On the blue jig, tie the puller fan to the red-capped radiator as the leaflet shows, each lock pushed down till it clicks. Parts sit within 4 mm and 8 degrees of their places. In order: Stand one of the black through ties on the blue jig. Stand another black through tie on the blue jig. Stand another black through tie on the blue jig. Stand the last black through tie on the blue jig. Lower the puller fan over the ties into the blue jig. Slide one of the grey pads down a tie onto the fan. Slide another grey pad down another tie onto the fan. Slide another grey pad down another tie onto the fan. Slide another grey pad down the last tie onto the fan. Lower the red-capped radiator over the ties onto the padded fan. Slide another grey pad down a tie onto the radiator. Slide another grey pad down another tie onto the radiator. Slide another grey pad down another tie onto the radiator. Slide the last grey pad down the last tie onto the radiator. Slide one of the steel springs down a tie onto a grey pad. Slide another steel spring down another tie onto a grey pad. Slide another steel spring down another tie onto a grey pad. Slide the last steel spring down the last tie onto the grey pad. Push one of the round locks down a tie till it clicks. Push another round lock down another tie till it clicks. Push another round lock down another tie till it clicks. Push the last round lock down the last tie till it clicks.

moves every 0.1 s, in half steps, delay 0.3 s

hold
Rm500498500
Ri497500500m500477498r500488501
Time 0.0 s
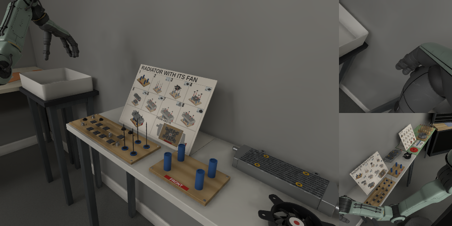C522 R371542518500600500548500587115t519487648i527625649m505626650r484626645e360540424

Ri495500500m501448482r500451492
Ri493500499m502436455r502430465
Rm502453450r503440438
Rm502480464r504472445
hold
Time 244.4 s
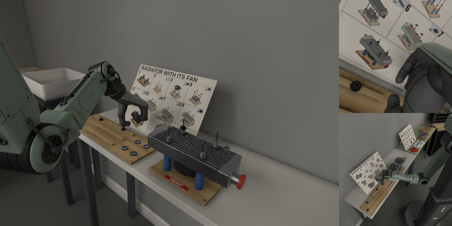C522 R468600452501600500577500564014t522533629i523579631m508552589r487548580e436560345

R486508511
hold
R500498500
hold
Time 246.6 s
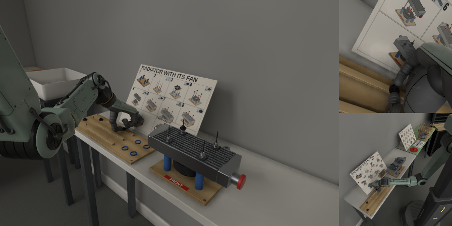C522 R458611461500600500578499563006t522537629i524571632m508552589r487548580e433558352

Rm500500496r500500496
Rm500500496r500500497
Rm500500496r500500497
Rt500504498m500500496r500500497
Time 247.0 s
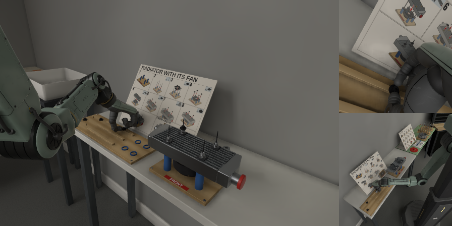C522 R458611461500600500578499563006t522537629i525571630m508552586r487548576e433558352

R500494498i500496498m500500496r500501497
R501480496
R513468483m500501498r500501498
R532464462
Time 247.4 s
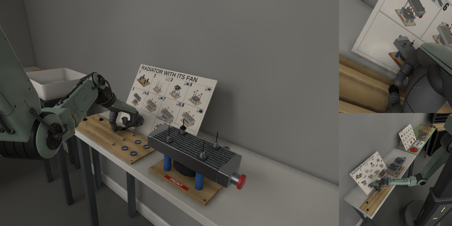C522 R458611461500600500578500563006t522537629i525570631m508552581r487549572e433558352

R545462443r500501499
R551458434
R556458429
R556458429498502500500
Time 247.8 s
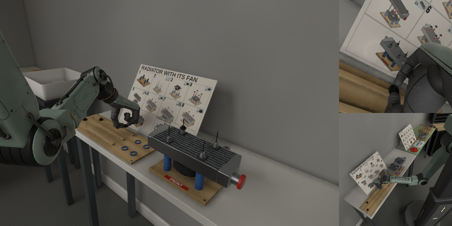C522 R462604455500600501578499563006t522537629i524570631m508553578r487550570e434559349

R557458431
R555458431
R555458431500502500500
R556458429
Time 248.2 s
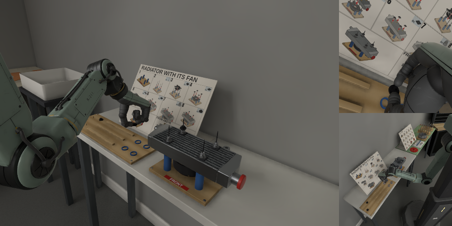C522 R474594440500600501578500562006t522537629i524570631m508553578r487550569e436562337

R556458429
R557458431498502498500
R555460431
R555458431
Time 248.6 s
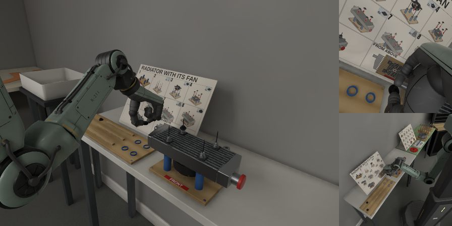C522 R487584424500600502579499562006t522537629i524570631m508553578r487550569e436563329

R555458431
R553460434498502500500
R543466446
R532476462
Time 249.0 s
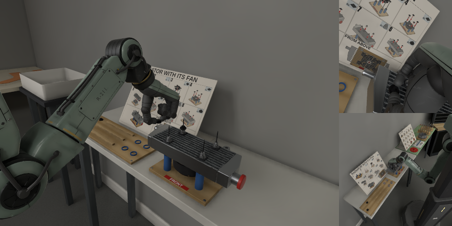C522 R499575408500600501579499561006t522537629i524570631m508553578r487550569e437564325

R520486478
hold
hold
hold
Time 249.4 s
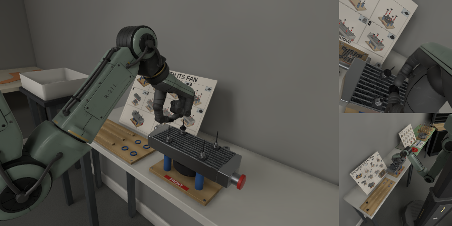C522 R508568398500600501579499561006t522537629i524570631m508553578r487550569e440563325

R496504499504500499500
R491508497506500501500
R491510497
R496510499502500500500
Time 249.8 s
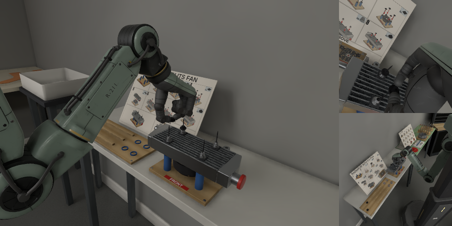C522 R508568397500600501579499561006t522537629i524570631m508553578r487550569e440563326

R498512500
R500512500
R500510500
R500508500
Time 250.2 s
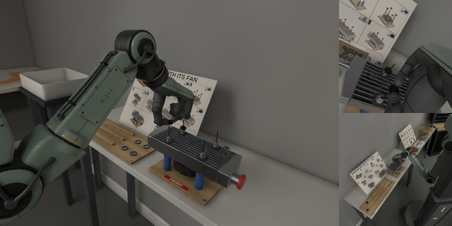C522 R507571397500600504579498561006t522537629i524570631m508553578r487550569e437564323

hold
hold
hold
R500518500t500506497i501493496
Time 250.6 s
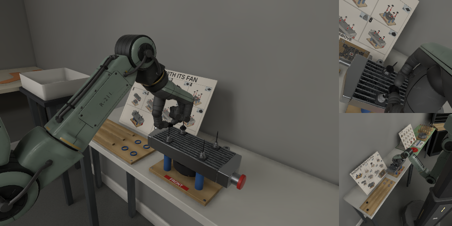C522 R507573397500600504579498561006t522537629i524570631m508553578r487550569e436564321

R500534500t501511495i502489494
R500536500t501512495i502488494m500501499r500501499
R500532500t501513495
R500526500m500501498r500501498
R500520498t501513494
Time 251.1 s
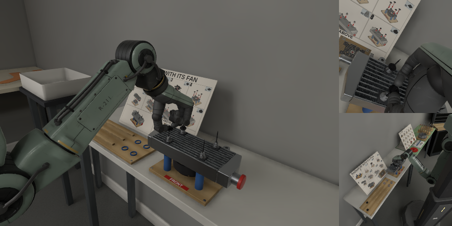C522 R507576397500600503579498561006t522537629i524570631m508553578r487550569e435564320

R500520498
R500524500500500502500
R500524500
hold
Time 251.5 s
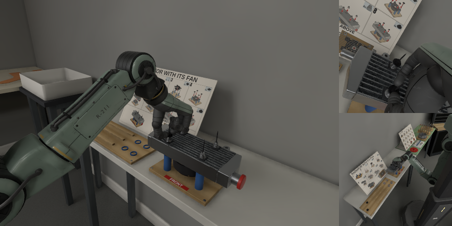C522 R507581397500600504579497561007t522537629i524570631m508554576r487552568e433564318

hold
R500512500
R500502500
R502498500
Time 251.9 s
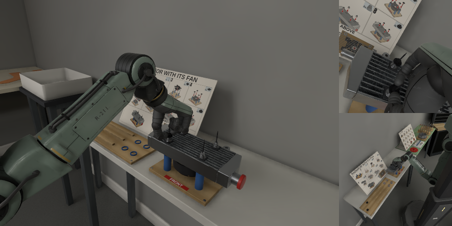C522 R507582397500600505579497561007t522537628i524571630m508554576r487552567e432564317

R502496500
hold
hold
R500496500t501510495i502491495
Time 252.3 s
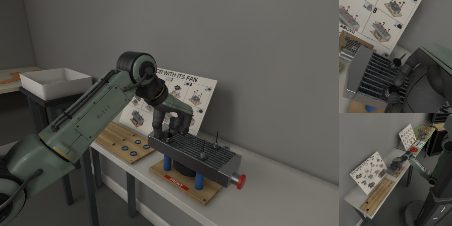C522 R507581397499600504579498561006t522537629i524570631m508554576r487552567e433564318

Rt500503499i500497499
Rt500499500i500501500
hold
Rt500498500i500502500
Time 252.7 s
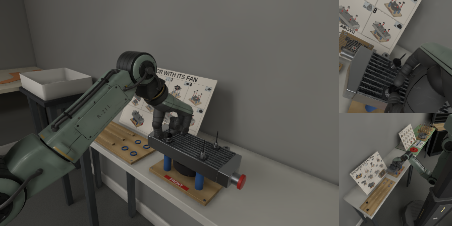C522 R507581397499600504579498561006t522537629i524570631m508554576r487552567e433564318

Ri500502500m500500501r500500501
R500502500t500496500i499507500m500499506r500498505
Ri499507499m500500507r500497508
Rm500500507r500497508
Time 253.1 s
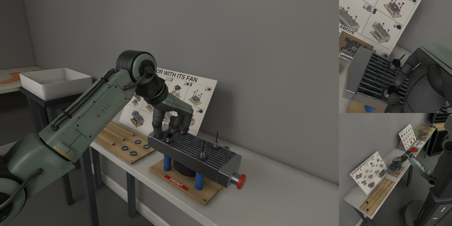C522 R507581397499600504579498561009t522535629i524571631m508554576r487552567e433564318

Rt500501500m500500506r500499507
Ri500501500m500499505
Rm500499505r500500503
hold
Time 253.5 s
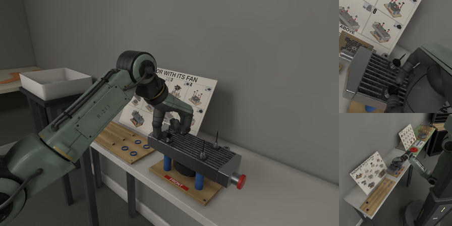C522 R507581397499600504579498561015t522532629i523578630m508554584r487548576e433564318

hold
R500496500
R500476500
R496456503
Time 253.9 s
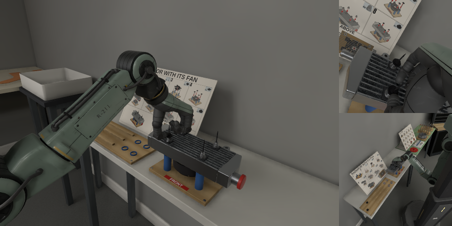C522 R507581397499600504579498561013t522534629i523579630m508553589r487548580e433564318

R479458518500498500500
R460472538500492500500
R442498553498486500500
R430520563498482500500
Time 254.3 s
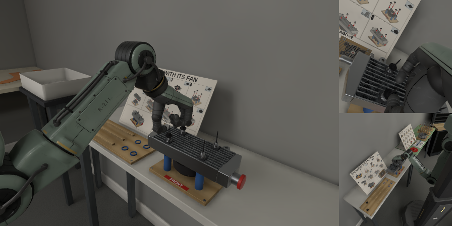C522 R506574398500600504579498561013t522534629i523579630m508553590r487548580e435564320

R427528568500478500500
R427528568500474500500
R427528568500472500500
R427528568502472502500
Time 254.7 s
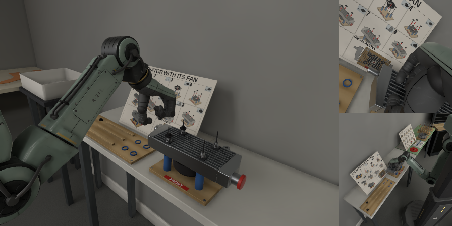C522 R492575410500600503572498569013t522534629i523579630m508553590r487548580e435564322

R425528568502470502500
R425528568500468500500
R426528566500466500500
R427528568502466502500
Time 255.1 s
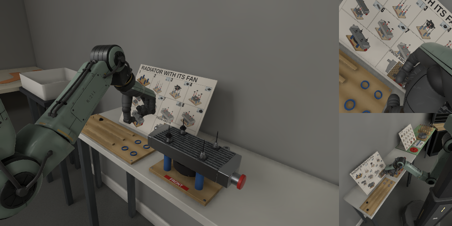C522 R476581425499600502556498583013t522534629i523579630m508553590r487548580e435564324

R427528568502466502500
R427528568500464500500
R427528568500466500500
R425528568502466502500
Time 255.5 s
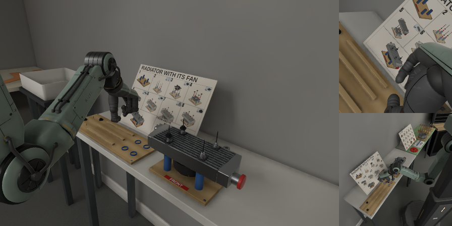C522 R459588440500600501533499594013t522534629i523579630m508553590r487548580e435563331

R425528568502466502500
R427528568500468500500
R427526568500470500500
R427526570502472502500
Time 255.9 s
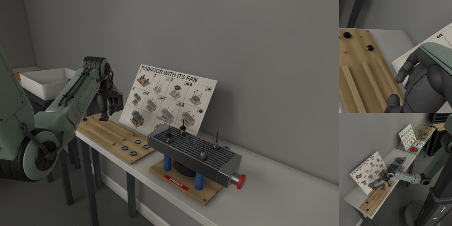C522 R442594455500600500507500600013t522534629i523579630m508553590r487548580e435561341

R427528570502474502500
R429528568502476502500
R430526565502478502500
R434524561502482502500
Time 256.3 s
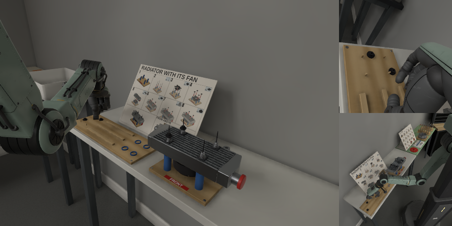C522 R426600470500600499484501599013t522534629i523579630m508553590r487548580e433557355

R450518548502488502500
R467512532502494500500
R484504515
R496500503
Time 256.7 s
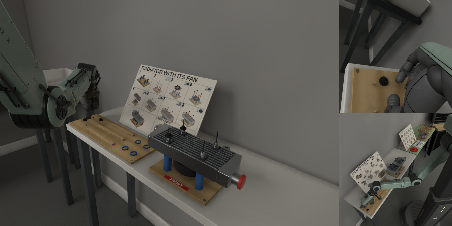C522 R410606484500600499469501595013t522534629i523579630m508553590r487548580e429549370

R502500500502500502500
hold
hold
hold
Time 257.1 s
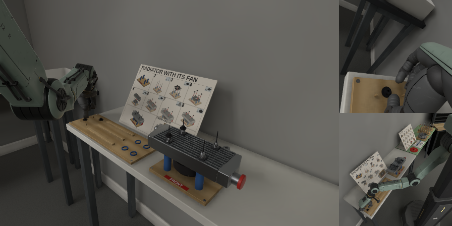C522 R407607487500600500468500595013t522534629i523579630m508553590r487548580e427546374

R494512499
R489524498
R493526497
R498518500
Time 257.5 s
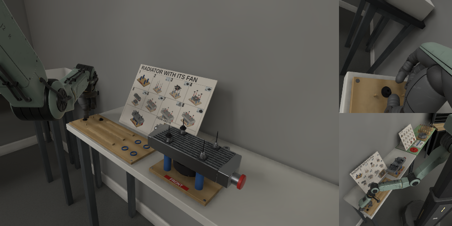C522 R407607487500600500468500595013t522534629i523579630m508553590r487548580e428546374

R500510500
hold
hold
hold
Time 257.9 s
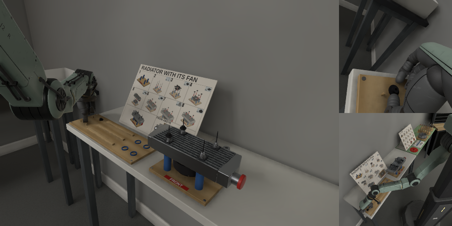C522 R406612487500600500467500595013t522534629i523579630m508553590r487548580e427546375

Rt500503499i500497500
Rt500505499i500495500
hold
Ri500495500
Ri500495500
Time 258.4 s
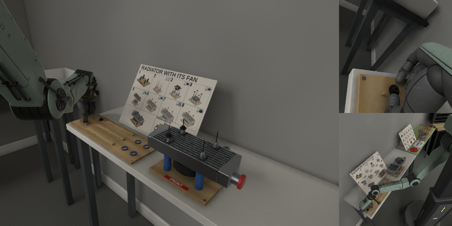C522 R406612487500600500468500595011t522535629i523578630m508553590r487548580e427546374

Ri500495500
Rt500497500i500499500
Rt501501499i501498498m500500498r500500498
Rt501502499m500499496r500500496
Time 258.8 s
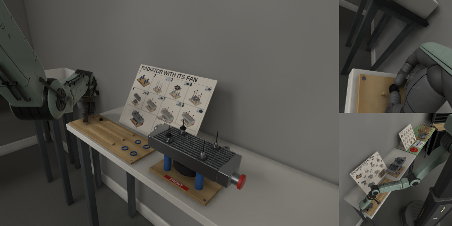C522 R406612487500600500468500595005t522538628i524572631m508553590r487548580e427546374

Rt501504499i501497499
Rm500500496r500500496
Rt500503499i500496499m500500496r500500497
Rt500504499m500500496r500500497
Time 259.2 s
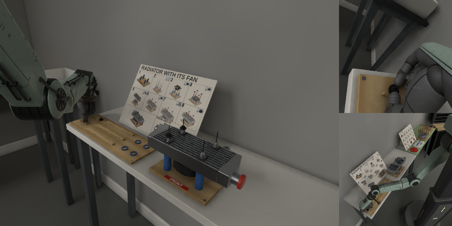C522 R406612487500600500468500595006t522537628i525571630m508552587r487548577e427546374

Rm500500496r500501497
Rm500500496r500501497
hold
Rm500501498r500501498
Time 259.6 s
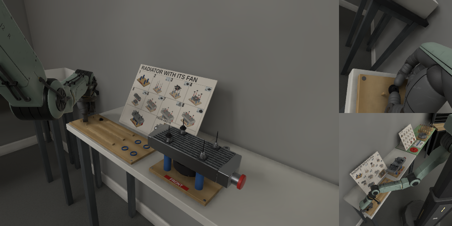C522 R406612487500600500468500595005t522537628i524571631m508552582r487548573e427546374

R504492497
R507478493
R525468479
R549466457500504500500
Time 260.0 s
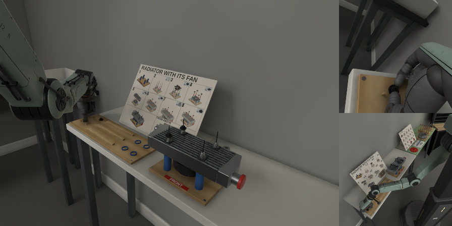C522 R406612487500600500467500595005t522538629i524571631m508553578r487550570e427546374

R567466441500506500500
R575468434498506500500
R577468433498508500500
R577468433498508500500
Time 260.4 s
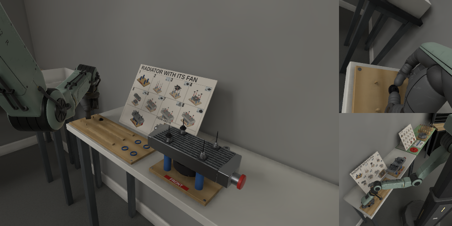C522 R414605480500600501469499595006t522538629i524571631m508553578r487550569e429550368

R577466433498510498500
R577466431498510498500
R577466431498510500500
R577466433496512501500
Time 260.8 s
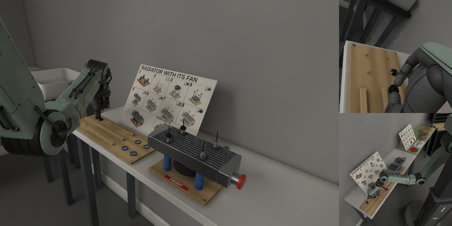C522 R431598466500600501475499597006t522538629i524571631m508553578r487550569e435557354

R577466433496512499500
R577468433498512498500
R577466433498512500500
R577466433498512500500
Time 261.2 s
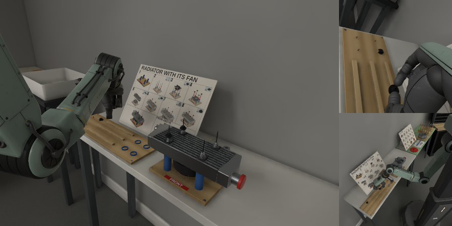C522 R448590450500600501484499599006t522538629i524571631m508553578r487550569e438560343

R577466433498512498500
R579466433498512498500
R579466433498512498500
R577468433498514500500
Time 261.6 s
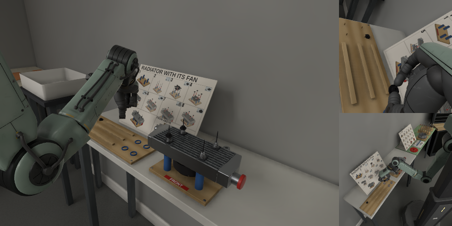C522 R465582436499600501493499600006t522538629i524571631m508553578r487550569e440562335

R577466433496514501500
R579466433496512499500
R579468433498510498500
R579470431498510498500
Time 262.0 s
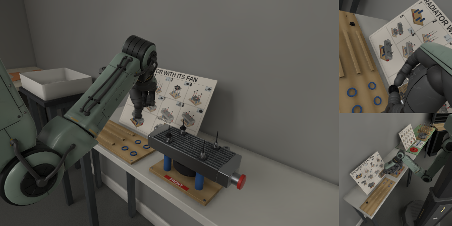C522 R482575421499600501503499600006t522538629i524571631m508553578r487550569e442563331

R579474431498512500500
R581480431498512500500
R583490428498510498500
R583498430498508498500
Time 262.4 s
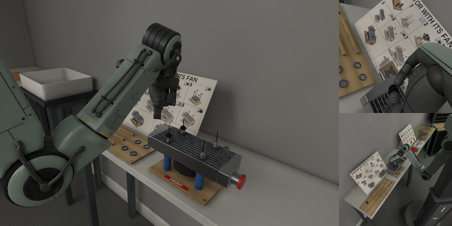C522 R500568406500600501511499599006t522538629i524571631m508553578r487550569e447562330

R581504431498508500500
R579508433498508500500
R569508443498506498500
R549508457
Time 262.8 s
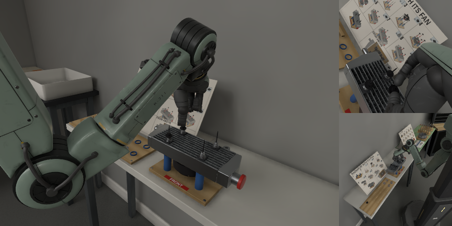C522 R518566390500600501518499598006t522538629i524571631m508553578r487550569e455561329

R528504475
R510502490
hold
hold
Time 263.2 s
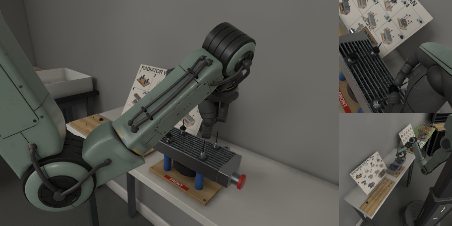C522 R531568379500600501522500598006t522538629i524571631m508553578r487550569e462559326

R500500500500502500500
hold
hold
R496504499498500500500
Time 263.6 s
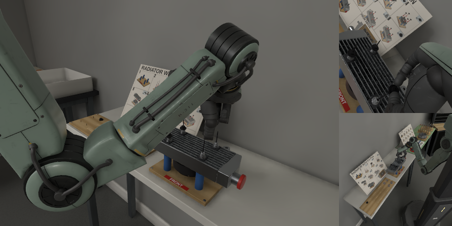C522 R531568378500600500522500598006t522538629i524571631m508553578r487550569e462559326

R493508495
R493510495
R496510499500500502500
R500510500
